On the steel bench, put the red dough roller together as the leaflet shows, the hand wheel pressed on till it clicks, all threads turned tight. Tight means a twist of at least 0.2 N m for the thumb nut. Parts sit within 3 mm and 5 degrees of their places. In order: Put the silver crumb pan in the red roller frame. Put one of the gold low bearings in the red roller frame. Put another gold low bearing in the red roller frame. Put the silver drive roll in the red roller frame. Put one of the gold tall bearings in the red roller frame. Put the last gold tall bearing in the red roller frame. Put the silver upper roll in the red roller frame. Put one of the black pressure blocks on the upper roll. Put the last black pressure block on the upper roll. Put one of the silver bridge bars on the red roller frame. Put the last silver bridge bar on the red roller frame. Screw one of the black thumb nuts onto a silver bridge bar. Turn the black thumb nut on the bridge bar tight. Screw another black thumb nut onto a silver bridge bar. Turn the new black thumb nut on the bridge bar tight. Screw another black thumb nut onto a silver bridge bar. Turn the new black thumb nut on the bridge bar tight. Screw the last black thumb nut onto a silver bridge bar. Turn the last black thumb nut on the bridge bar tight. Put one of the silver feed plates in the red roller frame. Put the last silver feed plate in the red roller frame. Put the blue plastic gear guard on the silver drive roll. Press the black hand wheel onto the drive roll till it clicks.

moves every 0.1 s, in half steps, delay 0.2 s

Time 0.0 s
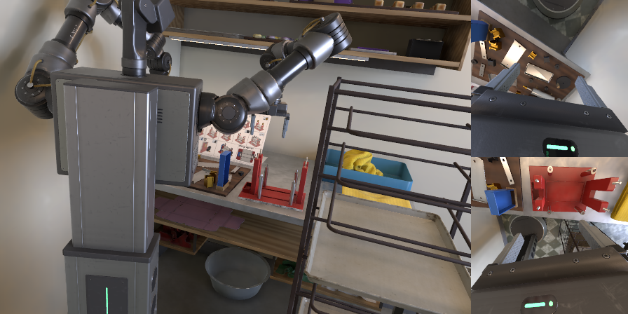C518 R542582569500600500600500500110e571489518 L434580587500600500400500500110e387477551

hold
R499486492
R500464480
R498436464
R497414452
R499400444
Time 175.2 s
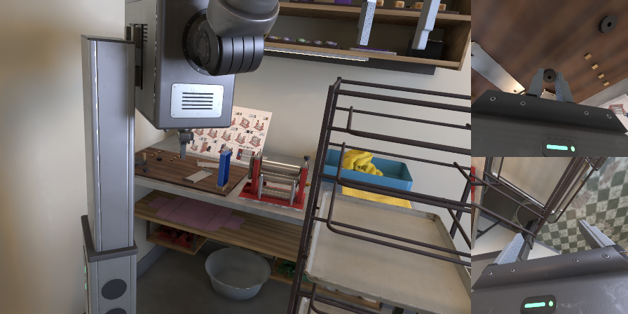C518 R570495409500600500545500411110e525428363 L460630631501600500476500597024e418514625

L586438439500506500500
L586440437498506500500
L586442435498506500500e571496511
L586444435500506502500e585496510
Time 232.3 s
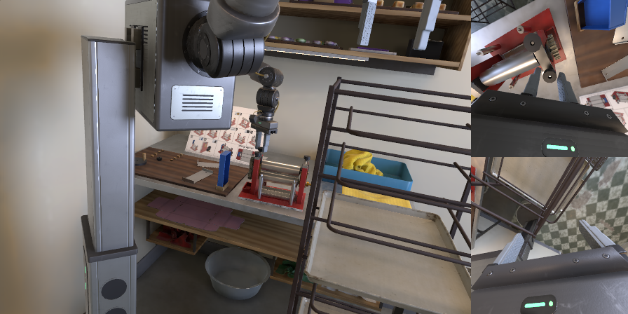C518 R570495409500600500545500411110e525429363 L540604591500600500434500575026e489514616

hold
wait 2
L500500500500548500500e504488500
L500500500500598500500
L500500500500624500500
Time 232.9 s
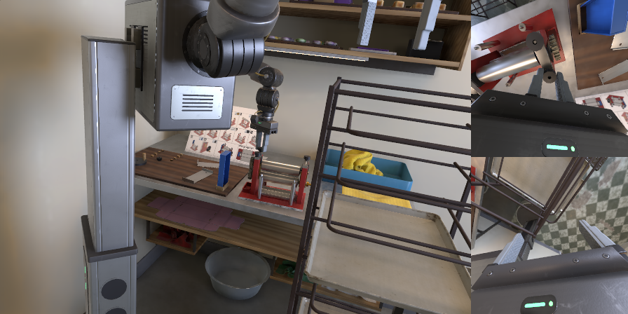C518 R570495409500600500545500411110e525429363 L540604591500600500434500575024e490513616

L500500500500626500500e510482497
L500500500500626500500
L500500500500628500500
L500500500500626502500e510478495
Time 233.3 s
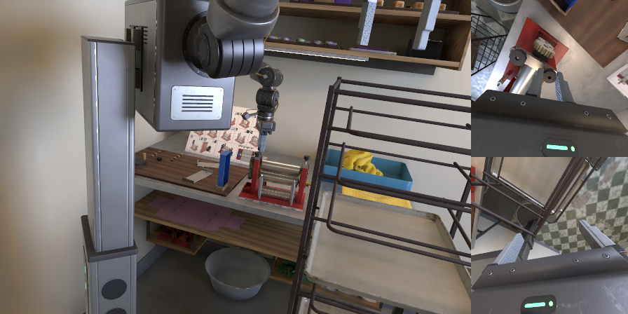C518 R570495409500600500545500411110e525429363 L540604591500600500511500599024e491510615

L500500500500626502500
L500500500500626500500
L500500500500628500500
L500500500500626500500e512476495
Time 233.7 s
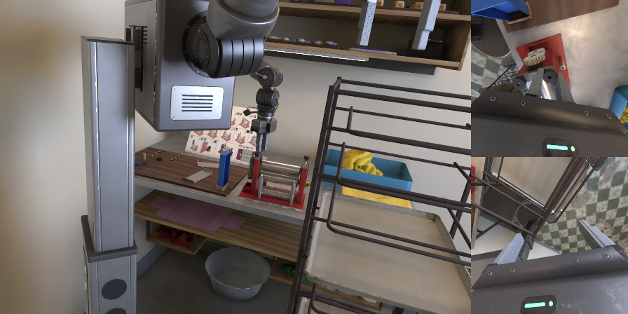C518 R570495409500600500545500411110e525429363 L540604591500600499589500546024e492506615

L500500500500626500500
L500500500502628500500
L500500500502628500500e511474493
L500500500500626500500
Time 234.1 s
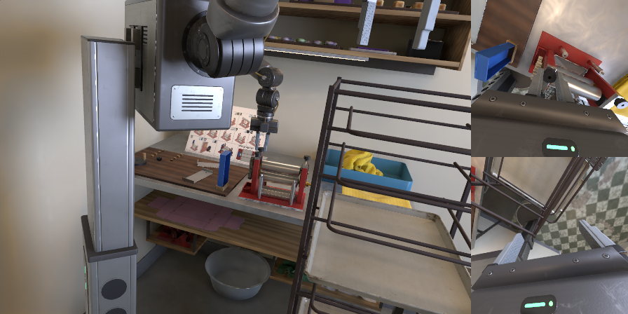C518 R570495409500600500545500411110e525429363 L540604591500600500593500462024e494502614

L500500500500626500500e506488495
L500500500500628500500
L500500500500628500500e500498500
L500500500500626500500e498502502
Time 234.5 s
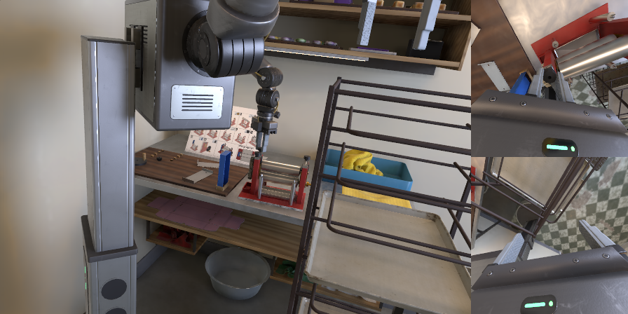C518 R570495409500600500545500411110e525429364 L540604591500600500531500405024e495499613

L500500500502626500500
L500500500502628500500e498502502
L500500500500628500500
L500500500500626500500e498502502
